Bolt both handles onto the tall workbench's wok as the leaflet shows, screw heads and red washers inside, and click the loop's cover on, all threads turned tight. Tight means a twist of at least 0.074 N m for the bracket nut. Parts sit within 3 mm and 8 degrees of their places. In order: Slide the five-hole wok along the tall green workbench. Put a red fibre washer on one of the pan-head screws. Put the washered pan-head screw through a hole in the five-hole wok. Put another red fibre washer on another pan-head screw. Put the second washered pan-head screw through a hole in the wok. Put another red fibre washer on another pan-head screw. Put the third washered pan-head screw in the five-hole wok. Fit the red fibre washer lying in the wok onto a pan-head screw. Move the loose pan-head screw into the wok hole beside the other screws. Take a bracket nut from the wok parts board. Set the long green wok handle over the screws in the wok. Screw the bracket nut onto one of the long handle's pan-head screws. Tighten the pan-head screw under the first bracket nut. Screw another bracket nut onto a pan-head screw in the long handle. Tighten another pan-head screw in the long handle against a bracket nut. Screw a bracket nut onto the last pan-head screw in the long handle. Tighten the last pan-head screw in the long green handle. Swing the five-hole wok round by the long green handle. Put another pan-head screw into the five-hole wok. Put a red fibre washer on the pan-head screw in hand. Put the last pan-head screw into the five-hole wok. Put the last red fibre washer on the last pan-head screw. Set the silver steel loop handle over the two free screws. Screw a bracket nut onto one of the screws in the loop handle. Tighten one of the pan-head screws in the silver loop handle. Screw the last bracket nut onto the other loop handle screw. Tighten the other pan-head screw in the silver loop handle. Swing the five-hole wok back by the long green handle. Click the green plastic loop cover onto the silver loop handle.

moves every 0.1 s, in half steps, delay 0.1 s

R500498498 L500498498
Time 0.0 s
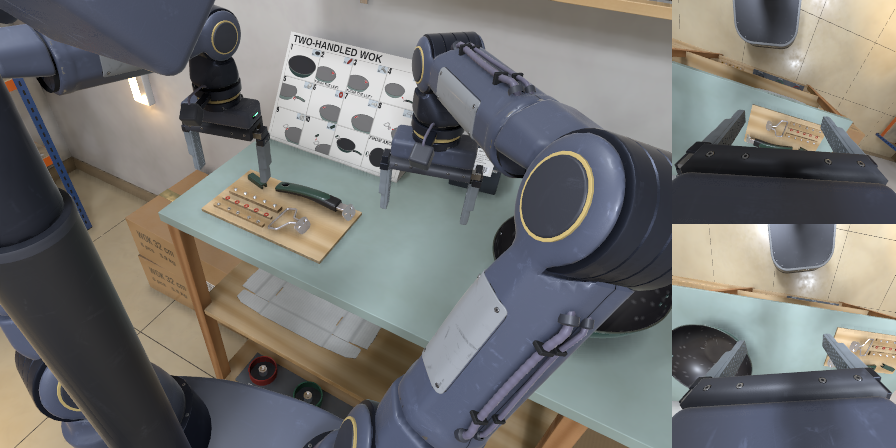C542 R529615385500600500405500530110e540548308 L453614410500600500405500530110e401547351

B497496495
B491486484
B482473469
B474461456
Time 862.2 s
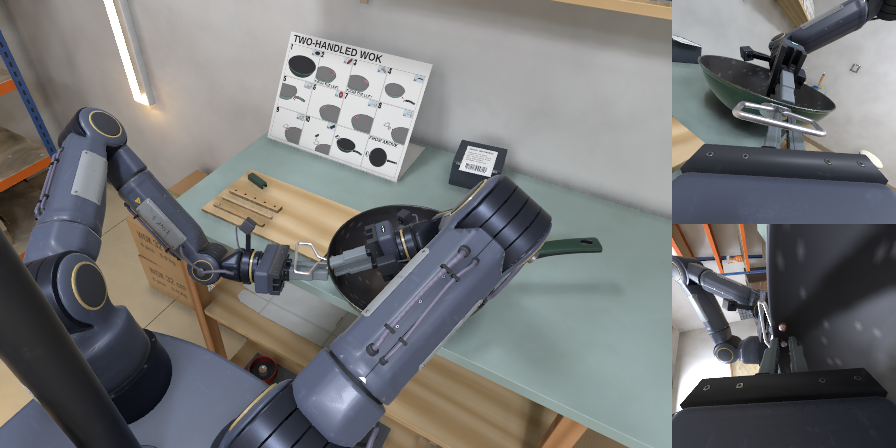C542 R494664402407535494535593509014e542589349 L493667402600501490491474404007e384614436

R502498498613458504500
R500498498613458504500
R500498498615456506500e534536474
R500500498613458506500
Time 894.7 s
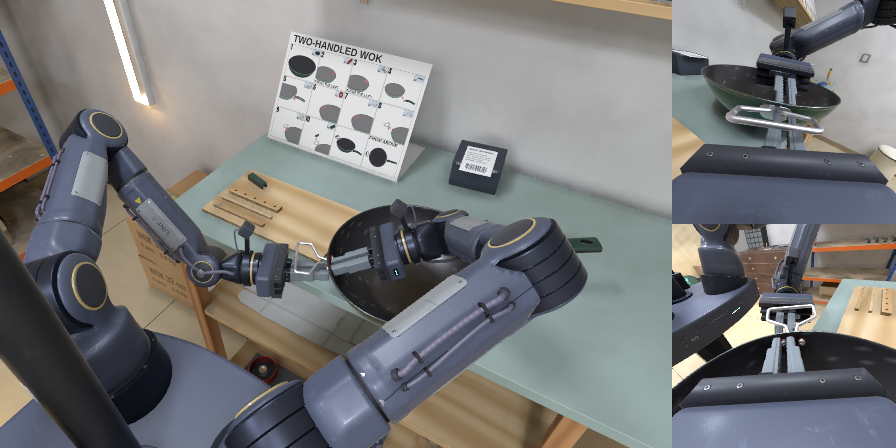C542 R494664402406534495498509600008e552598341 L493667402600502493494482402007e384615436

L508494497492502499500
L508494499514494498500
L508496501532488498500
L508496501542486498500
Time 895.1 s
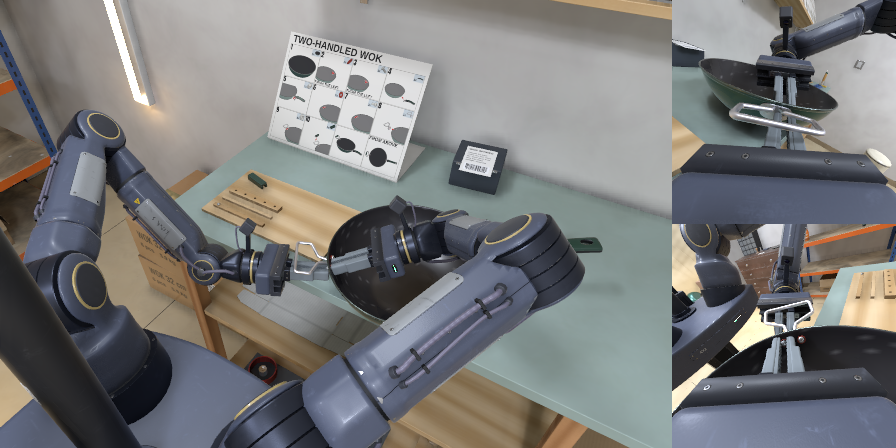C542 R494664402406534495502519598008e551597342 L493667402600502493494481402007e383616436

L508494501545484500500
L508494501545484500500
L508494499540486499500
L508494499528492499500
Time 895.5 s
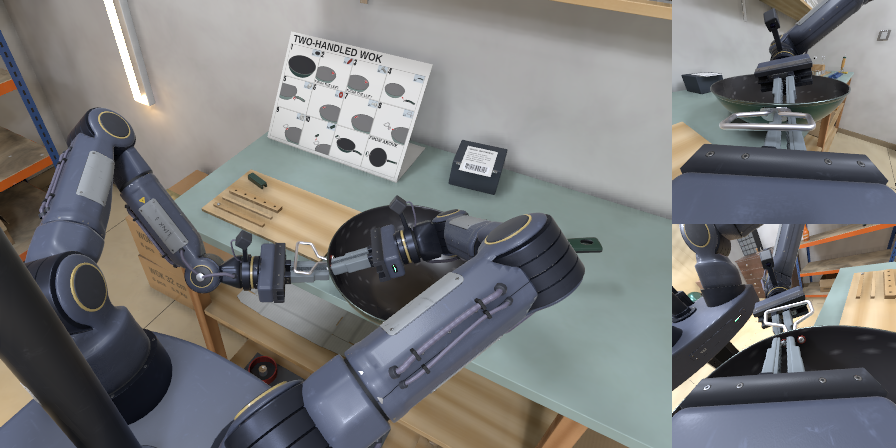C542 R494664402406534495502519598008e551597342 L493667402600503506505511401007e387615436

R489504498496500499500 L508494497510498498500
R489504498477508498500 L507494495487506498500e492506499
R489504498457516498500 L507494495469512497500
R489502498444520496500 L507496495459516499500
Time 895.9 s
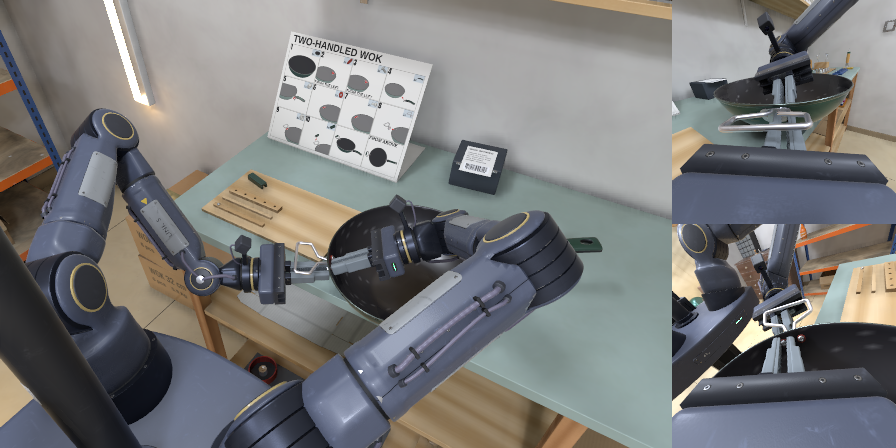C542 R494664402406534495505528596008e551596343 L493667402600502506506513401007e389616437

R489502498442520496500 L507494495455518500500
R489502498443520498500 L507494495457518500500
R489504498445520498500 L507494495459516499500
R489504498463512498500 L508494497473510499500
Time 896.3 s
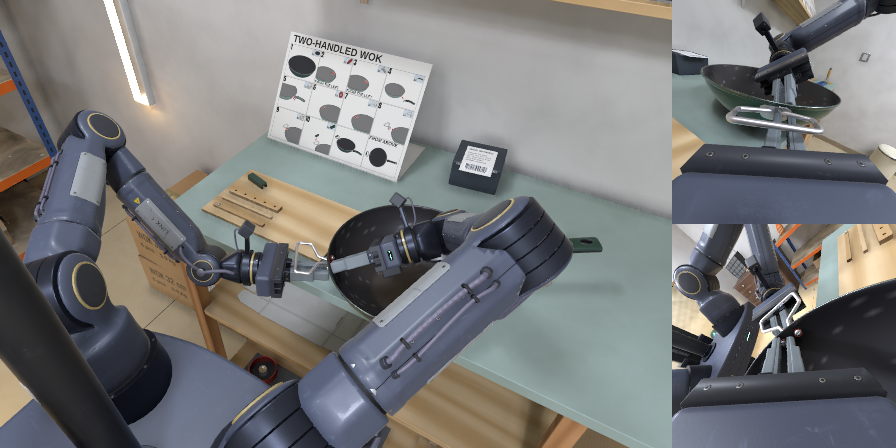C542 R494664402406534495519562576008e548593345 L493667402600502493494483402007e383616436

R489504498486504499500 L508496499491502497500
L508496499514494498500
L508496501532488498500
L508496501541484501500
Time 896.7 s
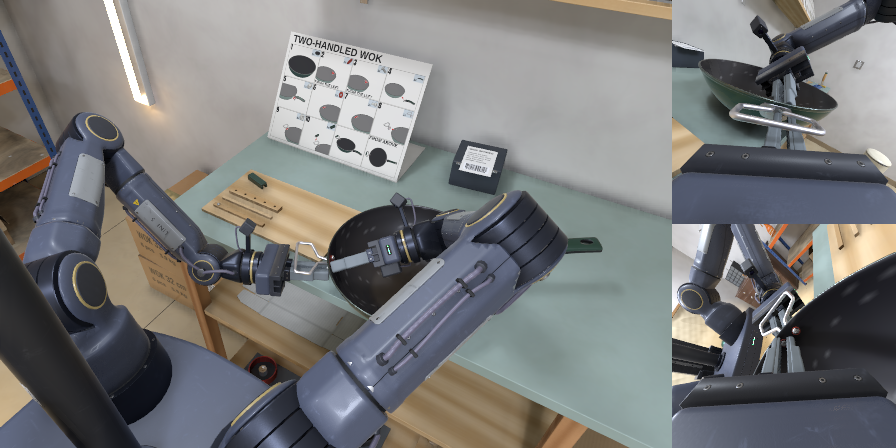C542 R494664402406535495522570568008e546592346 L493667402600501493493481402007e382617436

L508494501545484500500
L508494501544484498500
L508494501542486498500
L508494499528490499500
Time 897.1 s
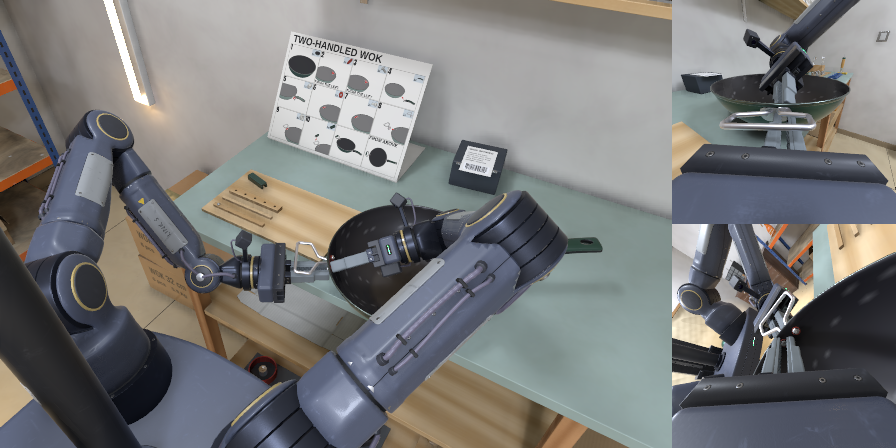C542 R494664402406535495522570568008e546592346 L493667402600502505505511401007e386616436

hold
hold
hold
R489504496500500500510 L503496495
R491502497506498499505 L499498496
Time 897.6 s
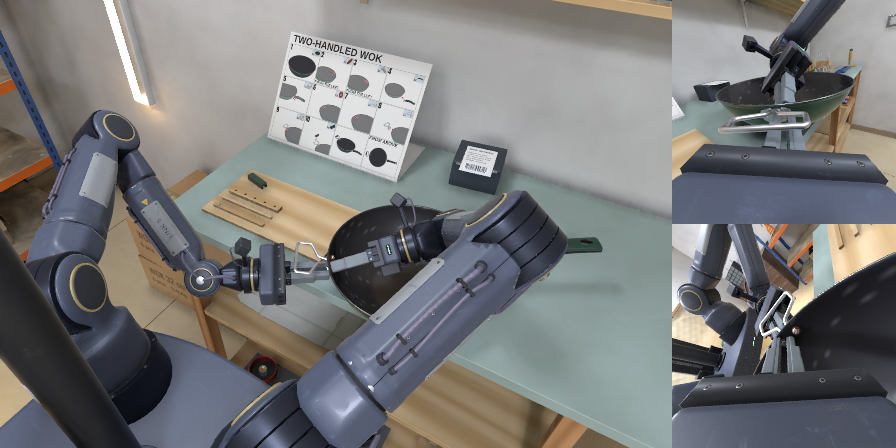C542 R494664402406535495522570568008e546592346 L493667403600502509508519402007e389616437

R495500497543484500500
R502498498586468503500
R504498499609458505500
R502498500613458504500e532538476
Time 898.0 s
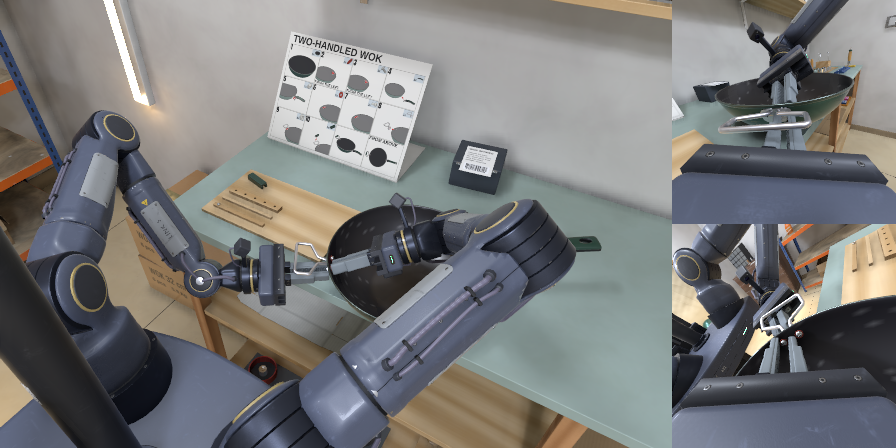C542 R494664402406535495509538592013e549594344 L493667402600502508508519402007e389617437

R500500498611458505500
R499500496613458506500
R500498498613458506500
R500498498611460505500
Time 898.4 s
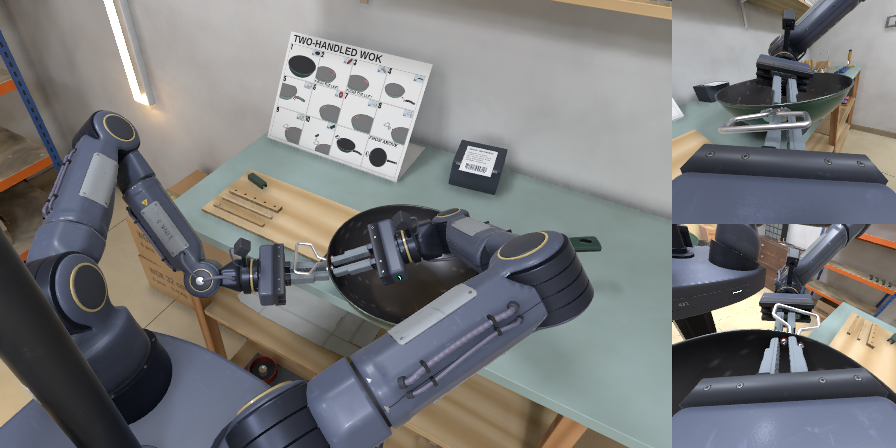C542 R495664402406535494480461590013e555601339 L493667402600502508508519402007e389617437

R500498498611460505500
R500500498611458505497e522554478
R500500498613458504500
R500498498604460504500
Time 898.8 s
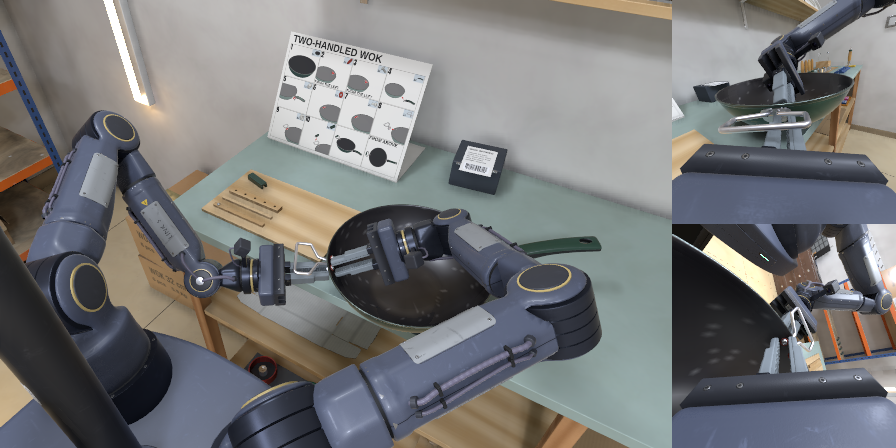C542 R495664402406535495465411528013e559610335 L493667402600502508508519402007e389617437

R498498498570474504500
hold
hold
hold
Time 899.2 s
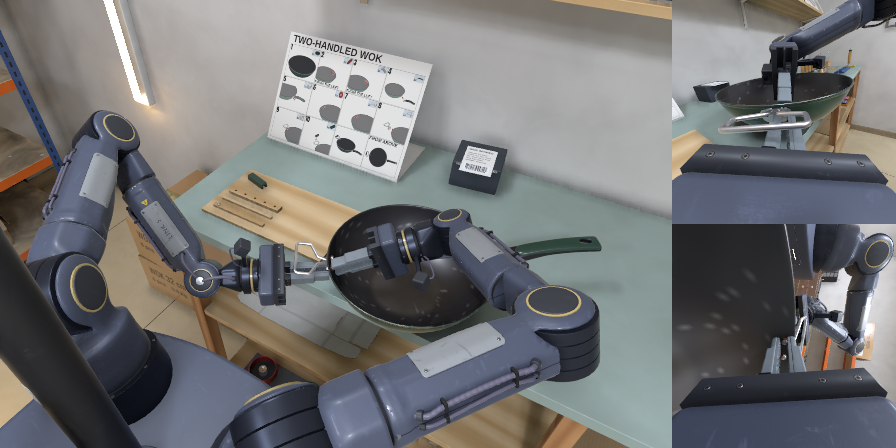C542 R495664402406535495466407486010e562617332 L493667402600502508508519402007e389617437

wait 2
R498498498
R496498499
R491500497 L504496499
R489502498 L508496499
R489504498
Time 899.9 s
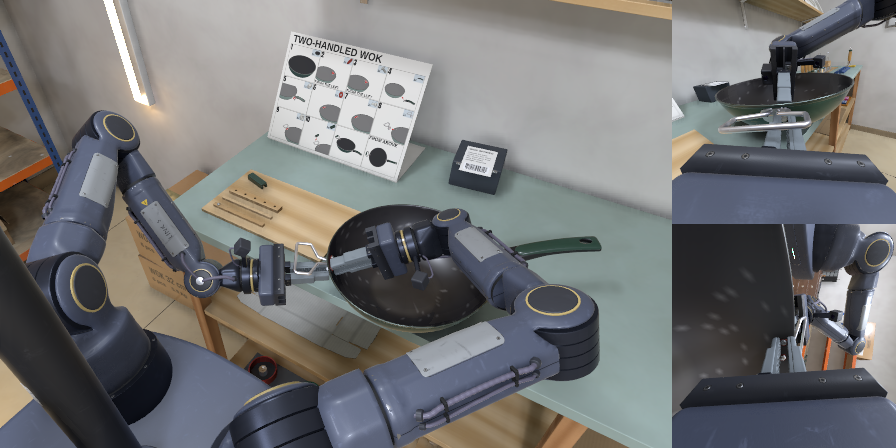C542 R494664402406535495466407486010e562617332 L493667402600502508508519402007e389617437

R489502498500498500490
L508494499
hold
R489502496500500500500
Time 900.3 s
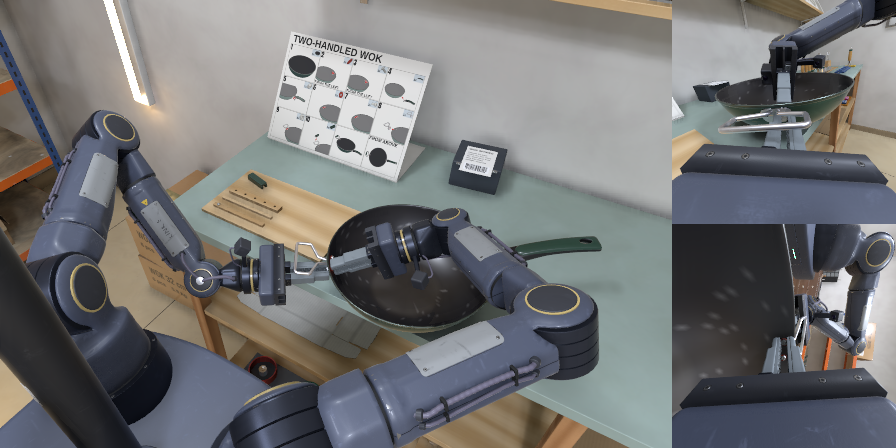C542 R494664402406535495466407486008e561617332 L493667402600502509508519402007e389616437

hold
hold
R489502496478508500500 L508494497484506499500
R489502498455516498500 L508494497467514498500
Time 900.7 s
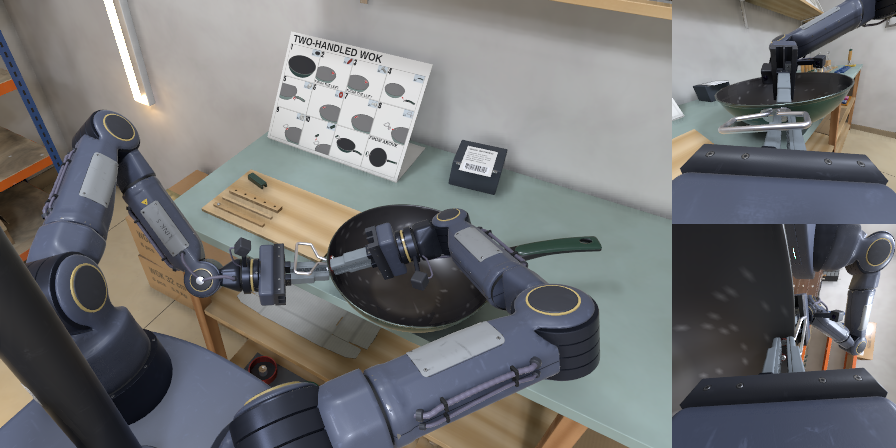C542 R494664402406535495466407487008e562617332 L493667402600502508508519402007e389616437

R489502498445520498500 L508494497459516499500
R489502498445520498500 L508496497459516499500
R489502496443520498500 L507494495457516500500e477516496
R489502496445518498500 L508494497457516500500e479516498
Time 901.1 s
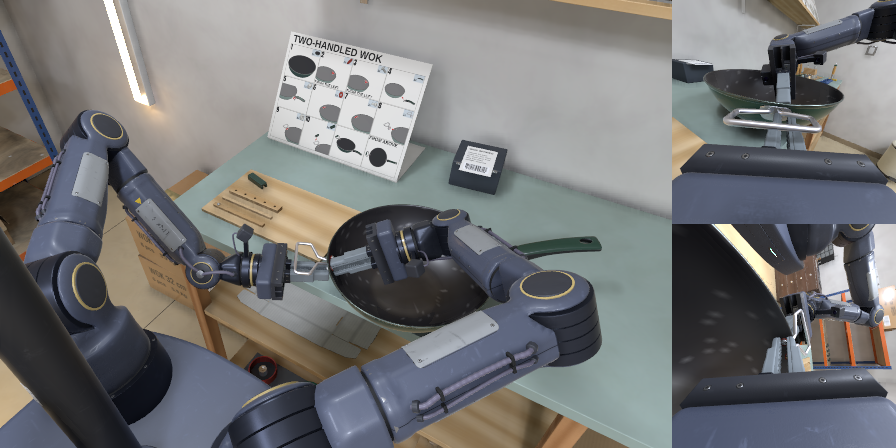C542 R494664402406535496465410526008e560612334 L493667402600502497497490401007e384616436

R489502498463512498500 L508494497471510499500
L508494499492502499500
L508496499516494497500
L508496501532488498500
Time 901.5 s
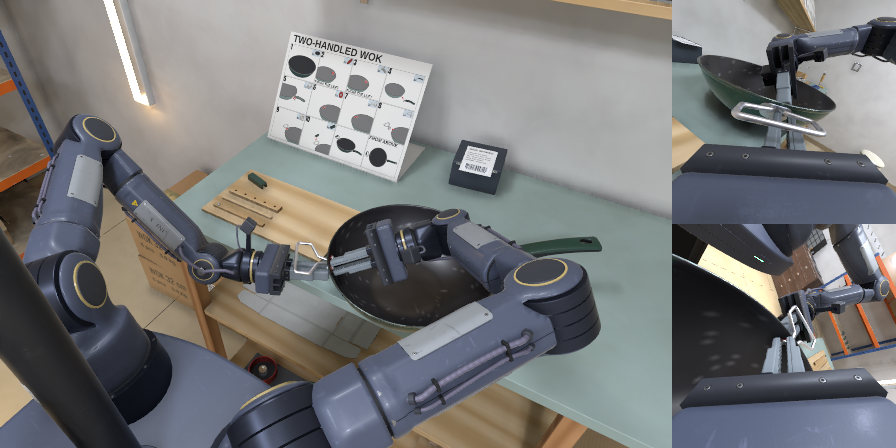C542 R494664402406535495467418547008e559608335 L493667402600502491492476403007e380618436

L508496501542484498500
L508494501545484500500
L508494501545484500500
L508494501542486498500
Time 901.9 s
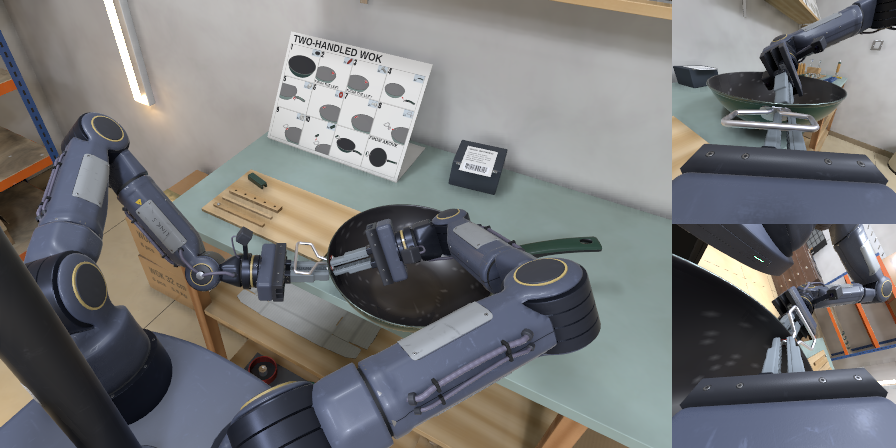C542 R494664402406535495467418547008e559608335 L493667402600503502502504400007e384617436

L508494499528492499500
R489502498496500501500 L508494499510498498500
R489502498478508500500 L508494497487506498500
R489502498457516498500 L507494495469512499500
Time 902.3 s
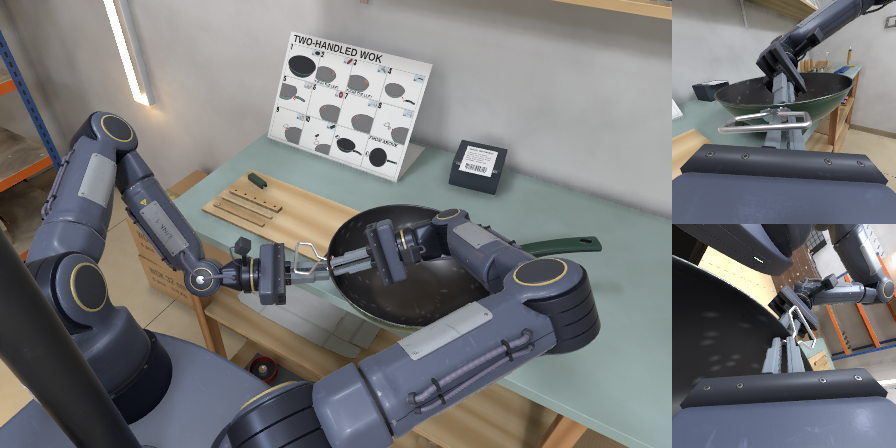C542 R494664402406534495468419549008e559608336 L493667402600502508507517402007e388617437

R489502498446520495500 L507494495459516499500
R489502498445520498500e488484514 L507494495457516500500
R489502498443520498500e488486514 L507494495457516498500
R489502498445518498500e488486514 L507494495459516499500
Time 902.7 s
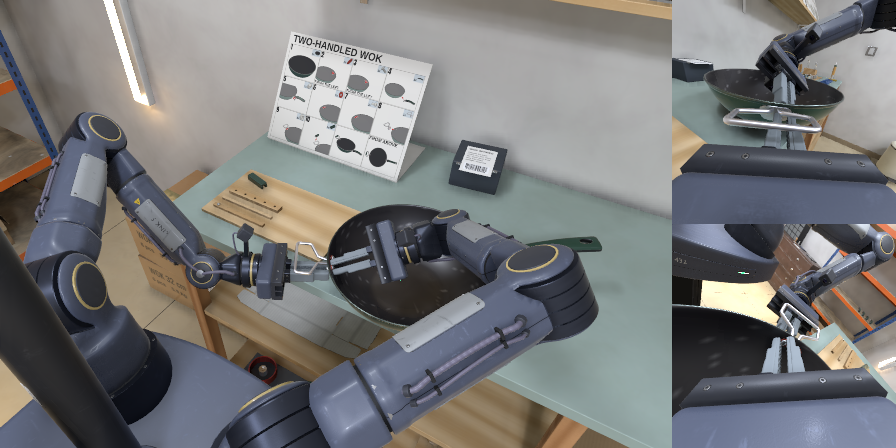C542 R494664402406535495475443578008e557604337 L493667402600503497497490401007e383617436

R489502498463512497500 L508494497473510499500
L508496499492504499500
L508496499514494498500
L508496499532488498500
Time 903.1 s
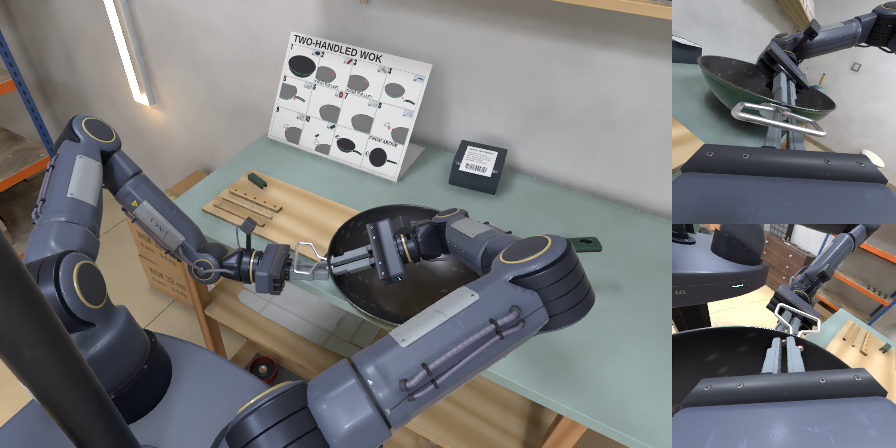C542 R494664402407535495480461590008e555602339 L493667402600501491491476403007e380618436

L508496501542484498500
L508494501545484500500
L508494501545484500500
L508494499541486501500
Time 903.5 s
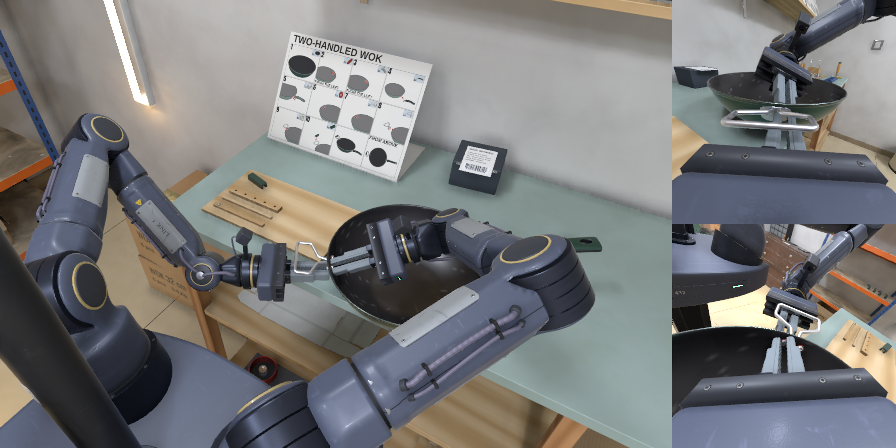C542 R494664402407535495480461590008e555602339 L493667402600503503503504400007e384618436

L508494499528492499500
hold
hold
R489502498478508500500 L508494497486506499500
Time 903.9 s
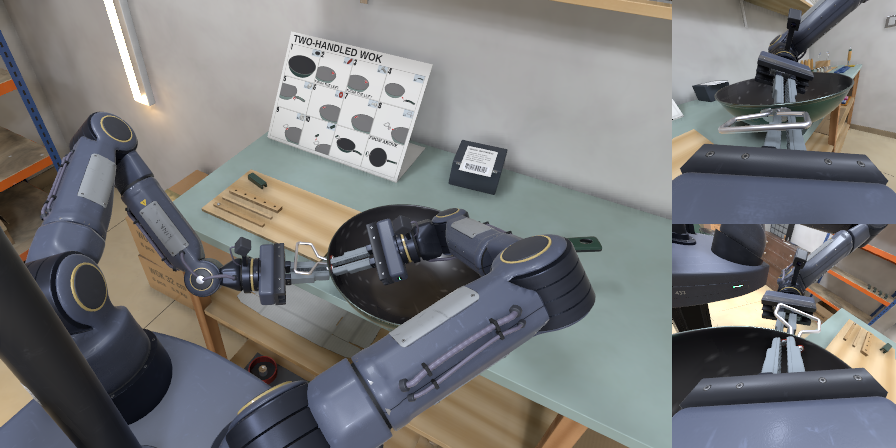C542 R494664402407535495480461590008e555602339 L493667403600502508508519402007e388617437

R489502498457516500500 L507494495467512498500e481506497
R489502498445520498500 L507494495459516499500e471506497
R489502498442520496500 L507494495457516500500
R489502498442520496500 L507494495457516500500
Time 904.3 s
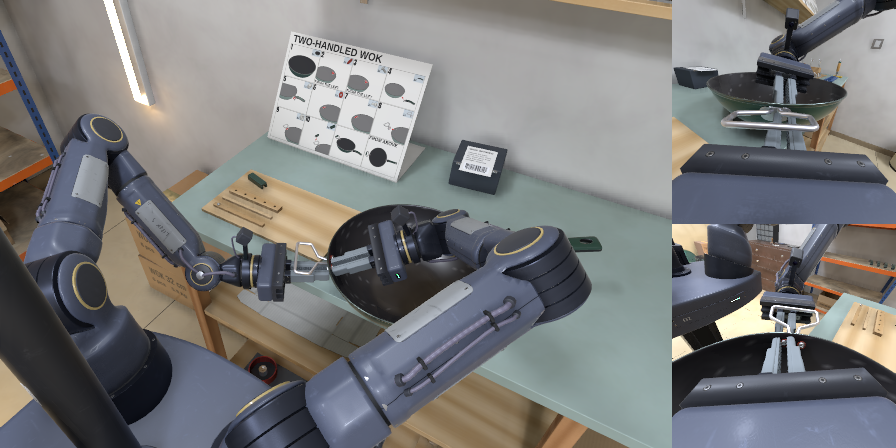C542 R494664402406535495491489599008e554600340 L493667402600503499500497400007e383618436

R489502498449520497500 L507494495459516497500
R489502498465512498500 L508494497473510499500
L508496497492504499500
R489504498496500501500 L508496499514494499500
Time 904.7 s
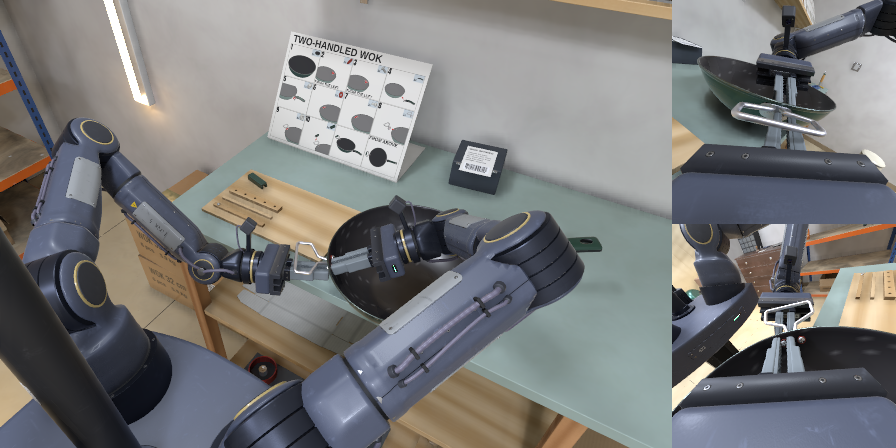C542 R494664402407535495502518598008e551596342 L493667402600501491491475404007e379620436

L508496499532488498500
L508496501542484498500
L508494501544486498500
L508494501545484500500
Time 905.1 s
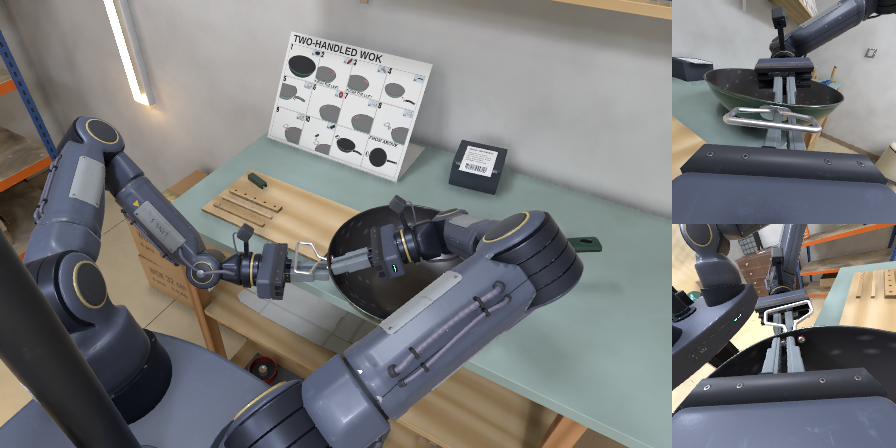C542 R494664402406535495502519598008e551596342 L493667402600502500500496400007e381619436

L508494499543486500500
L508494499528490499500
R489504498496502499500 L508494497510498498500
R489504498477508498500 L507494495487506498500
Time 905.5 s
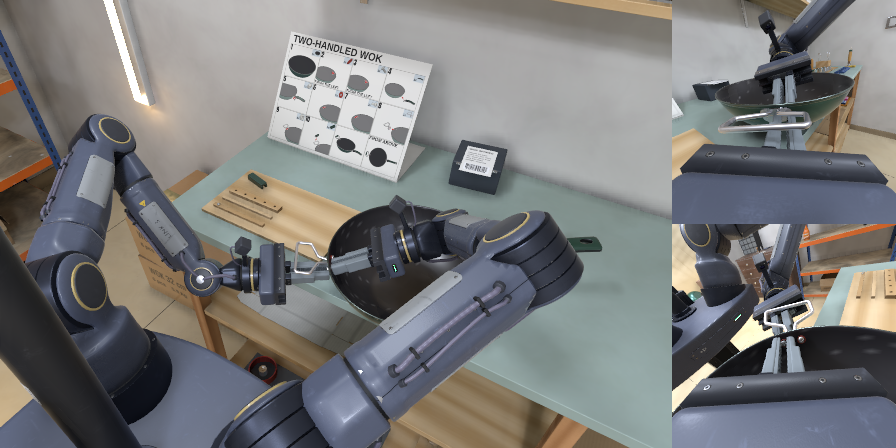C542 R494664402406535495502519598008e551596342 L493667403600502509508519402007e387618437

R489504498457516498500 L507494495469514499500
R489502498447520497500 L507494495459516499500
R489502498443520498500 L507494495457516500500
R489504498443520498500 L507494495457516498500
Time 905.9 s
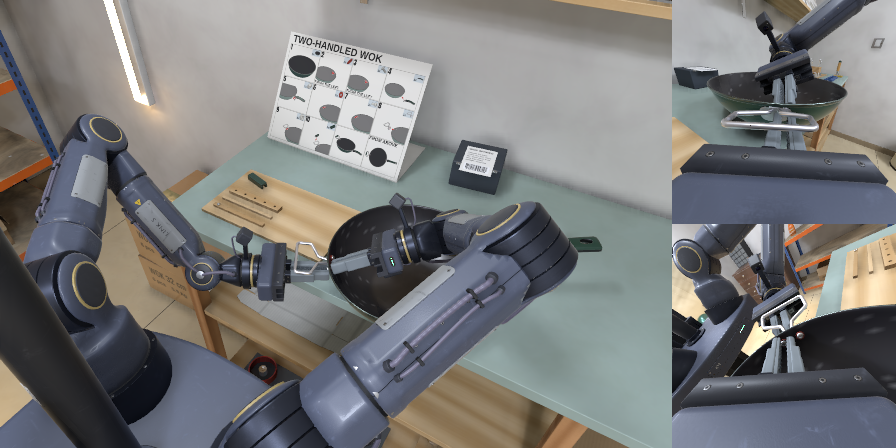C542 R494664402406535495513546588008e549594344 L493667402600503500500497400007e383618436

R489504498447518497500 L507494495459516497500
R489504496463512497500 L508494497473510499500e489516498
L508496497492504499500
L508496499514494499500
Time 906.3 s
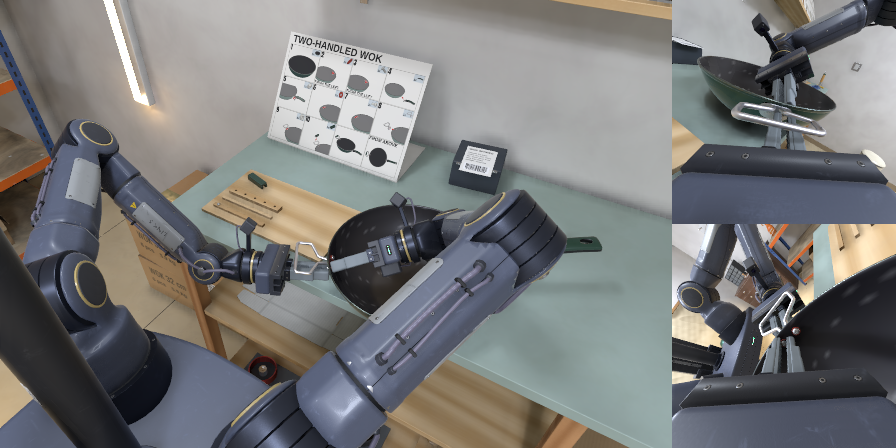C542 R494664402406535495522569568008e546592346 L493667402600501491491475404007e379620436

L508496501532488498500
L508496501542484498500
L508494501545484500500
L506494501545484500500
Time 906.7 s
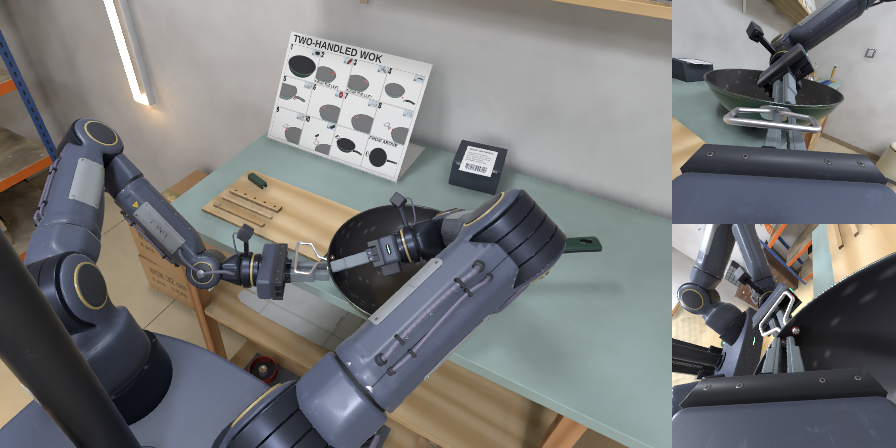C542 R494664402407535495522570568008e546592346 L493667402600502499500496400007e381620436

L506494501543486500500
L508494499526492499500
hold
L508494499504500497500
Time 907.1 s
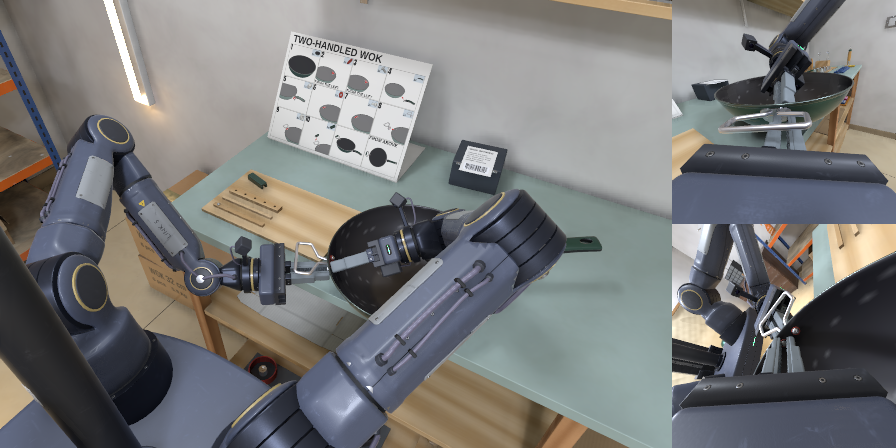C542 R494664402407535495522570568008e546592346 L493667402600502508508518402007e386619437

hold
hold
R489502498500500500510 L504496497502500500500
R489502498506498501506 L500498498
R495500497543484502500
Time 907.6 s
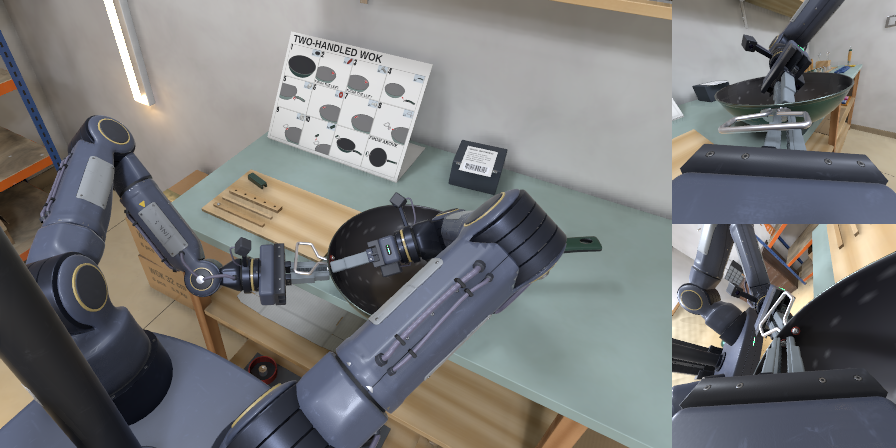C542 R494664402407535495522569568008e546591346 L493667402600502508508519402007e386619437

R502498498584468505500 L500498498
R506500497609458505500e534534476 L500498498
R504500499614458504500
R502498500614458504500
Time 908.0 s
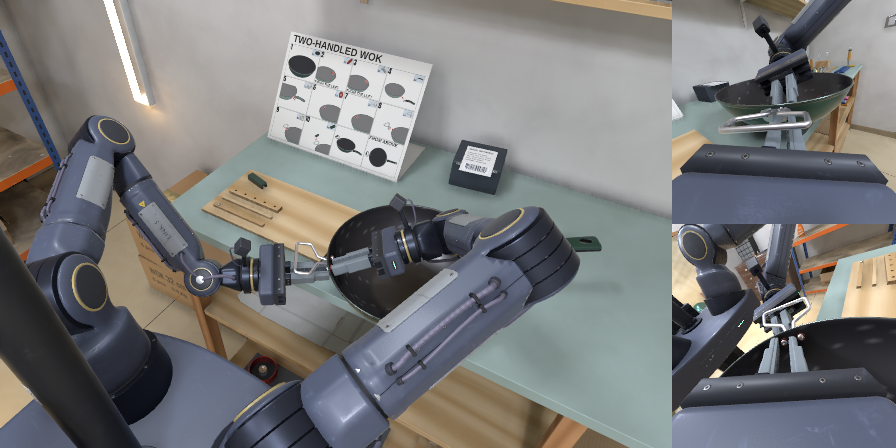C542 R495664402406535494501520598014e550595343 L493667402600502508508519402007e386619437

R500498498611458505500
R500498498611458505500
R498500498613458506500
R498500498611460505500e524548477
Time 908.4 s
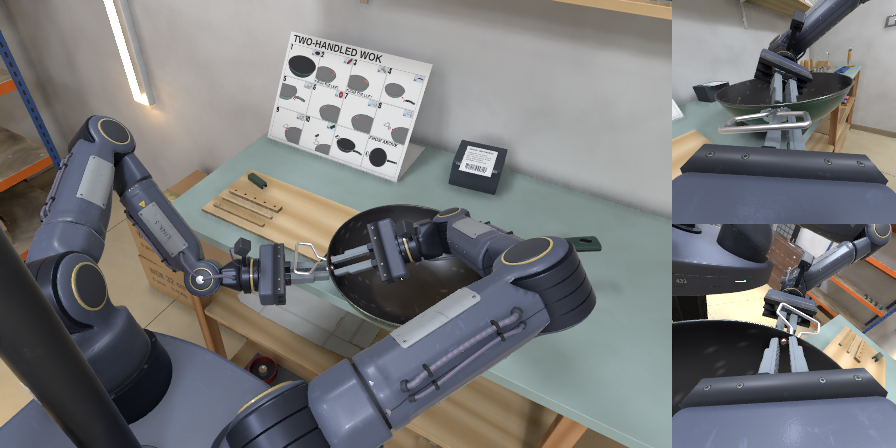C542 R495664402407535495475445580014e556602338 L493667402600502508508519402007e386619437

R498498498613458506496
R499498496611458505500
R500498498602462504500
R500500498567474502500
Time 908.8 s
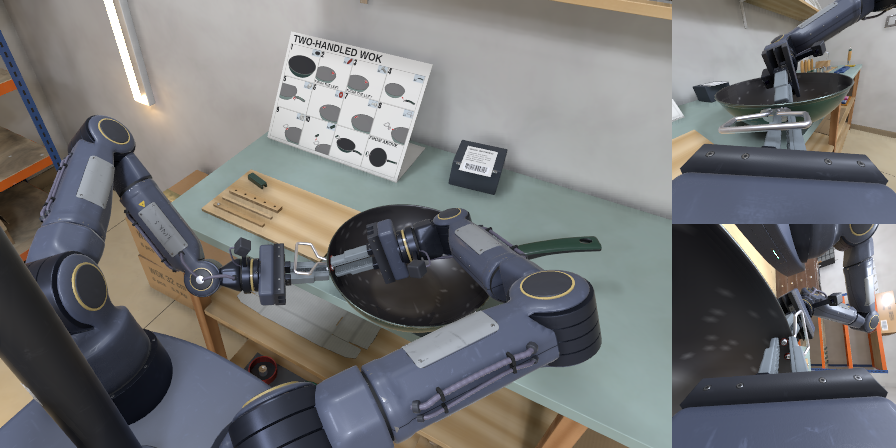C542 R495664402406535495465407507013e560612334 L493667402600502508508519402007e386619437

R498498498527490501500
hold
hold
R500500498
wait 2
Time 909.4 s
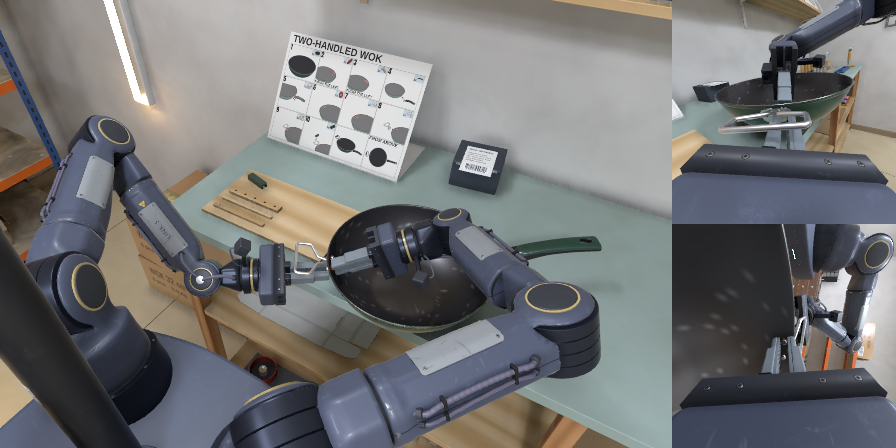C542 R495664402406535495466407486010e561616332 L493667402600502508508519402007e386619437

hold
R498498498
R496500499
R491502497 L504496497
R487502498e500508502 L508494499
R487502498e500510502
